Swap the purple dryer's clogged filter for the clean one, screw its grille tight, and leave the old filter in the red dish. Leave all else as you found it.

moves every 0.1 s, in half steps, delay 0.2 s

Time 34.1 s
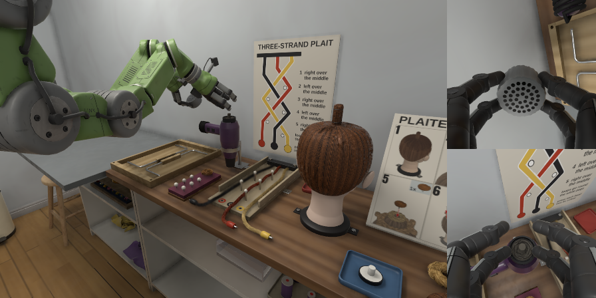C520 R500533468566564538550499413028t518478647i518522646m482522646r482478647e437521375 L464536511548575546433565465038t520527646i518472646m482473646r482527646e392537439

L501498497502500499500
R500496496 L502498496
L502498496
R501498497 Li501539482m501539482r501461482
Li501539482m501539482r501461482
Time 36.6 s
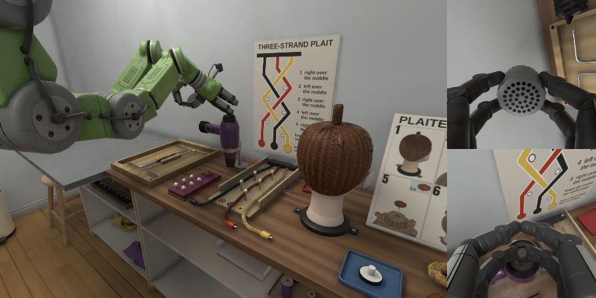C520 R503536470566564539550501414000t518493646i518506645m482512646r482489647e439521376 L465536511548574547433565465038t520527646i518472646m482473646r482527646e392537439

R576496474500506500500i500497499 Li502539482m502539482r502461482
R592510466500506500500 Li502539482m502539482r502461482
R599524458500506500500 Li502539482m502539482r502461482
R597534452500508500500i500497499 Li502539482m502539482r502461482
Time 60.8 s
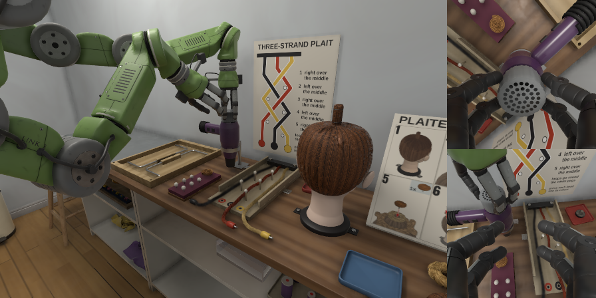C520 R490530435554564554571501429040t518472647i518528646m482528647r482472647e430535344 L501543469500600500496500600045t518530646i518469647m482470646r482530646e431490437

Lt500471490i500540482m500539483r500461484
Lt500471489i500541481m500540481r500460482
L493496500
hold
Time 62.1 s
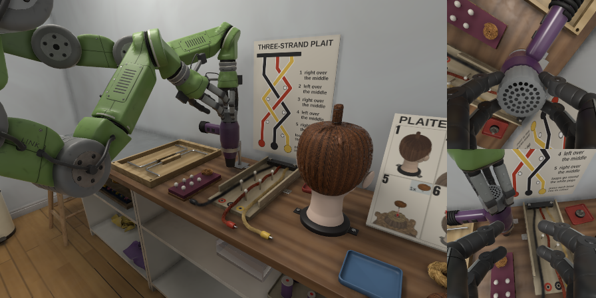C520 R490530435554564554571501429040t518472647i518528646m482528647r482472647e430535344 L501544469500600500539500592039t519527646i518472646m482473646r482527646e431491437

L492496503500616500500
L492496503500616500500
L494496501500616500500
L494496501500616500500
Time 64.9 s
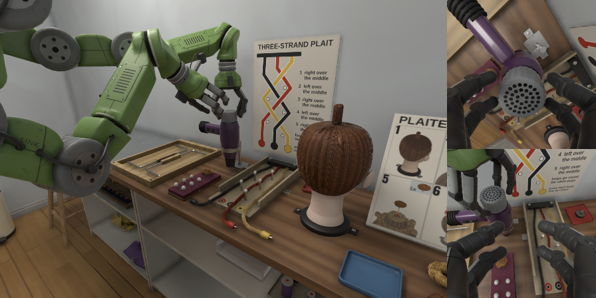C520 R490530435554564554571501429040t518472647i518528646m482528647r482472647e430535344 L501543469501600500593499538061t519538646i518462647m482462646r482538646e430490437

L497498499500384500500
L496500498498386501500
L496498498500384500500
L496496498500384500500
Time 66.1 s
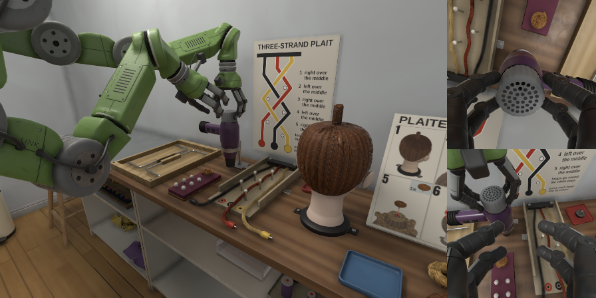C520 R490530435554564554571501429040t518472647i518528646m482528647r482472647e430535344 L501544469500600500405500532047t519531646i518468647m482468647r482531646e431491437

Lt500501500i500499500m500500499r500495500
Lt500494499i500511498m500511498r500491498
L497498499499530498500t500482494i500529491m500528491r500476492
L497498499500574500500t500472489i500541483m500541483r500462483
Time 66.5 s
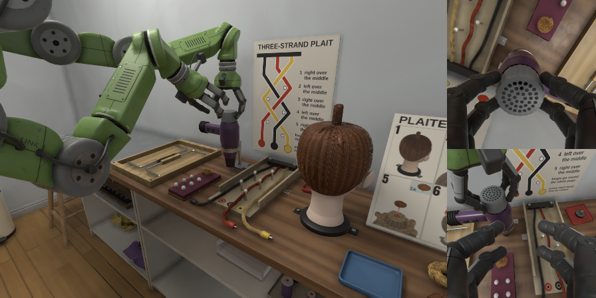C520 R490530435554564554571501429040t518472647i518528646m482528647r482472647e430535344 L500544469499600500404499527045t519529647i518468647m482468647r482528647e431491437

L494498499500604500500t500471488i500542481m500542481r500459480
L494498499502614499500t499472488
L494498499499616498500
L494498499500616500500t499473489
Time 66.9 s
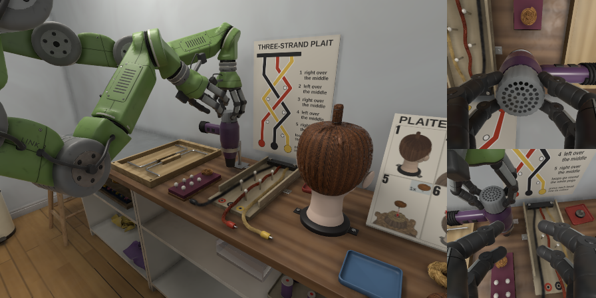C520 R490530435554564554571501429040t518472647i518528646m482528647r482472647e430535344 L501544469500600500440500580040t520526646i518470646m482471646r482526646e431492437

L494498499500616500500
L493498497500616500500
L492498498500614500500
L492498498500614500500
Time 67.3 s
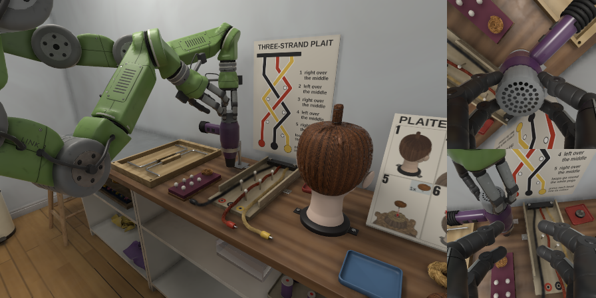C520 R490530435554564554571501429040t518472647i518528646m482528647r482472647e430535344 L501544469500600500519500598039t519526646i518471646m482471646r482526646e431490437

L492498498500614500500r500461482
L492498498500616500500
L491498501500616500500
L491498501500616500500
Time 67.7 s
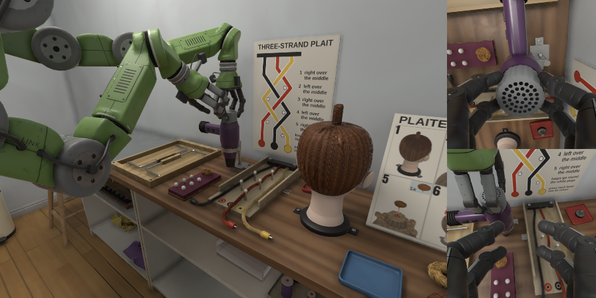C520 R490530435554564554571501429040t518472647i518528646m482528647r482472647e430535344 L501544469500600500590500543039t520526646i518471646m482471646r482526646e430488437

L491498501500614500500
L491498501500614500500
L492498503500616500500
L492498503500614500500
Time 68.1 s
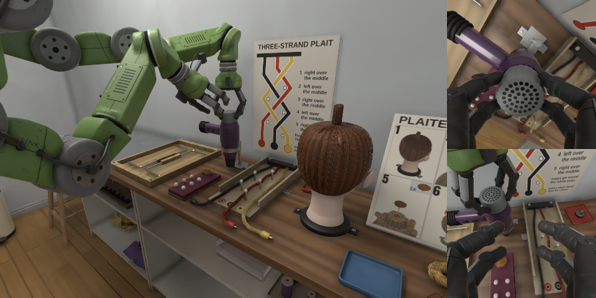C520 R490530435554564555571501429040t518472647i518528646m482528647r482472647e430535344 L501544469500600500596500472039t520526646i518471646m482472646r482527646e430485437

L492498503500602500500
L492498503500582500500
L492498503500562500500
L492498503500548500500m501540482r501460481
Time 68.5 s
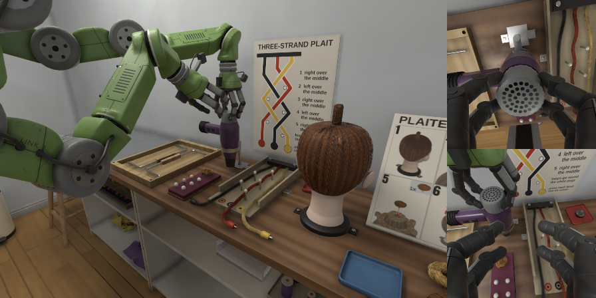C520 R490530435554564555571501429040t518472647i518528646m482528647r482472647e430535344 L501544469500600500548500412039t520526646i518471646m482472646r482527646e430481437

L493498504500538500500
L495498503502530499500
L495498503502522499500i501541481m501538482r501460480
hold
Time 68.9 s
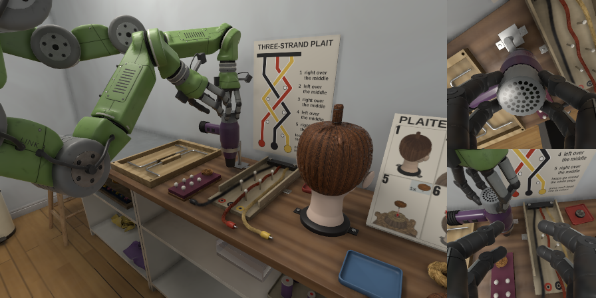C520 R490530435554564555571501429040t518472647i518528646m482528647r482472647e430535344 L501544469500600500528500404039t522526646i518471646m482473646r482527646e430479437

Lt496473489i501540482m501537483r501460481
Li501540482m501537483r501460481
Lt497473489i501538483m501535484r501461482
Lt498487496i501520494m501518494r501480493
L497498502500504500500t501500500i500501500m500501500r500500501
Lt500501500i500499500m500499500r500501500e501506502
L496498500t500501500i500499500m500499500r500501500
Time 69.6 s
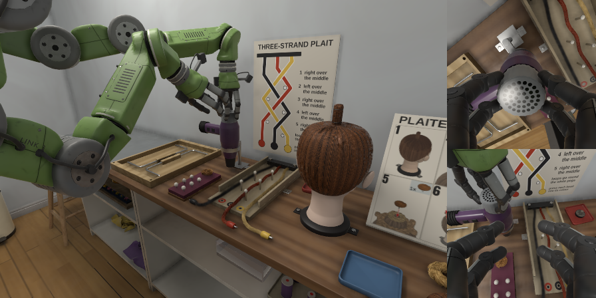C520 R490530435554564555571501429040t518472647i518528646m482528647r482472647e430535344 L501544469500600500525500403040t522527646i518471646m482473646r482527646e430479437

Lt499501500i500498500m500498500
Lt499502500i500497500m500497500r500501500
L494494499t498509500i500491500m500490500r500508500
L494486499t498517500i500486500m500485500r500516499
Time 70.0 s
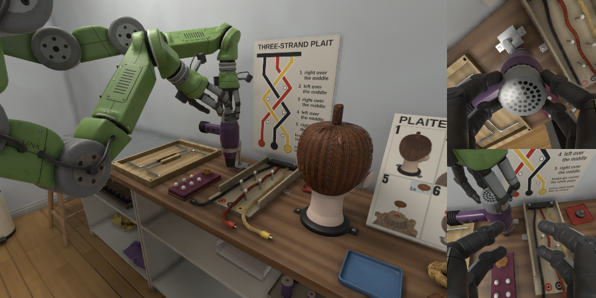C520 R490530435554564555571501429040t518472647i518528646m482528647r482472647e430536345 L501544469500600500524500403045t522530646i518469646m482471646r482531647e430480437

L494472501t498515500m500486500r500517499
L490460504t498503500i500498500m500497500r500504500
L477456516502500496500t499500500i500499500m500498500r500501500
L458464531503500493500t499504500i500494500m500494500r500504500
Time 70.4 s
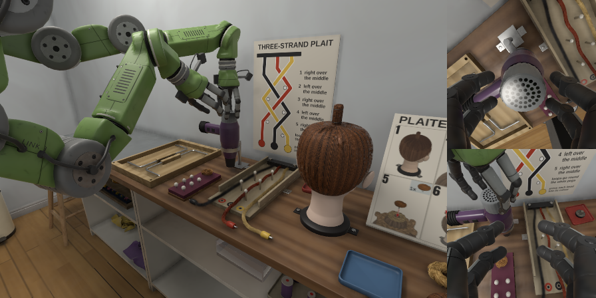C520 R490530435554564554571501429040t518472647i518528646m482528647r482472647e430536345 L500540470500600500523500403073t519546646i518456646m482457646r482545646e430477437

L440470551505500490500t500512500i500487500m500487500r500511500
L428474566507500484500t500513500i500486500m500486500r500513500
L428476563510500478500
L437474546513500471500
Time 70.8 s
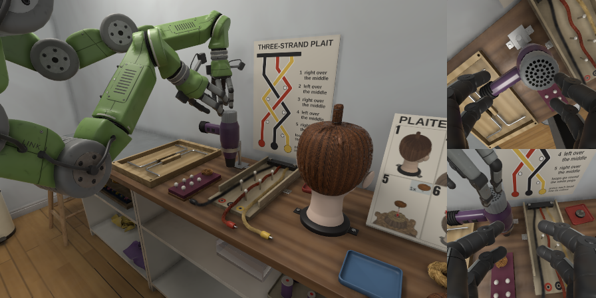C520 R490530435554564555571501429040t518472647i518528646m482528647r482472647e430536345 L492533478506600503523502403087t518552646i518449647m482449647r482551646e418480439

L444472511514500470500
L447472472514500473500
L449474444511500477500
L454480434508500483500
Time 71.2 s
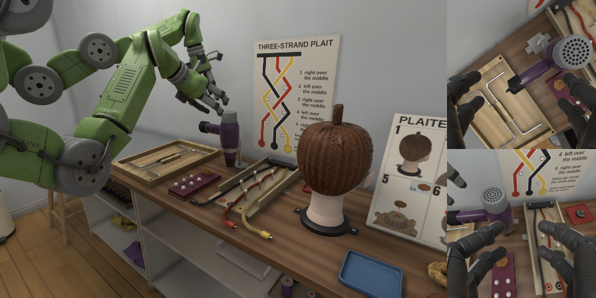C520 R490530435554564554571500429040t518472647i518528646m482528647r482472647e430536345 L480527485527596512524505403099t519558646i518442647m482442647r482557646e400493434

L464488442505500490500
L476496461501500494500
L487500480
L496502490
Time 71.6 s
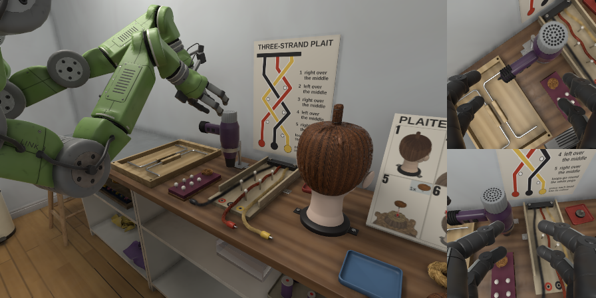C520 R490530435554564555571501429040t518472647i518528646m482528647r482472647e430536345 L471523474538591518525508404099t519558646i518442647m482442647r482558646e389502425

hold
hold
hold
hold
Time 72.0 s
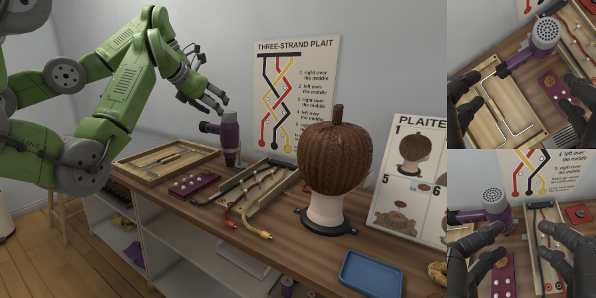C520 R490530435554564554571500429040t518472647i518528646m482528647r482472647e430536345 L471524472538591517525508403099t519558646i518442647m482442647r482558646e389503425

hold
L501500497
hold
hold
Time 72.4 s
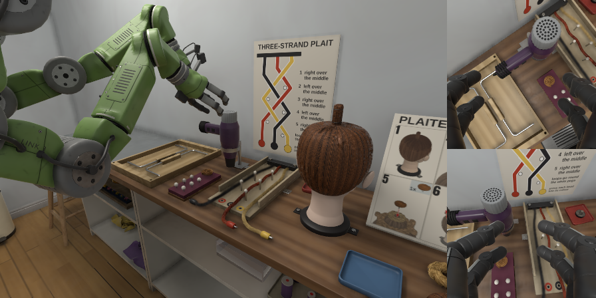C520 R490530435554564554571500429040t518472647i518528646m482528647r482472647e430536345 L470524472538591517525508403099t519558646i518442647m482442647r482558646e389503425

L499498498
hold
hold
hold
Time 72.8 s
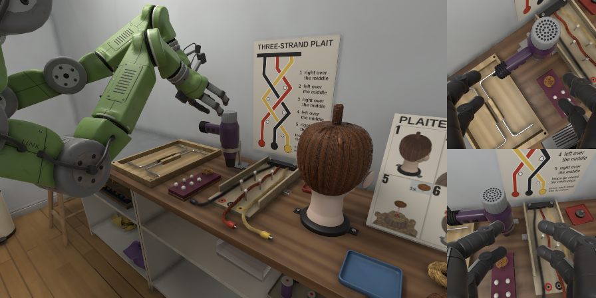C520 R490530435554564554571500429040t518472647i518528646m482528647r482472647e430536345 L471524472538591517525508403099t519558646i518442647m482442647r482558646e389503425

hold
hold
hold
hold
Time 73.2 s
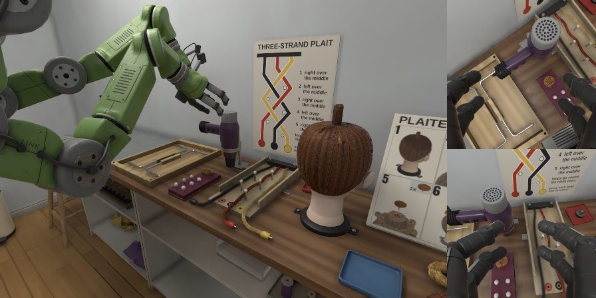C520 R490530435554564554571500429040t518472647i518528646m482528647r482472647e430536345 L471524472538591517525508403099t519558646i518442647m482442647r482558646e389503425

hold
hold
hold
hold
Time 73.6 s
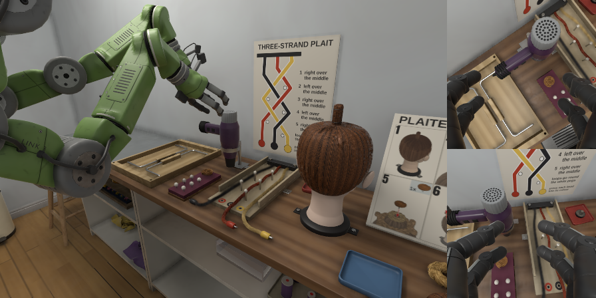C520 R490530435554564554571500429040t518472647i518528646m482528647r482472647e430536345 L471524472538591517525508403099t519558646i518442647m482442647r482558646e389503425

done
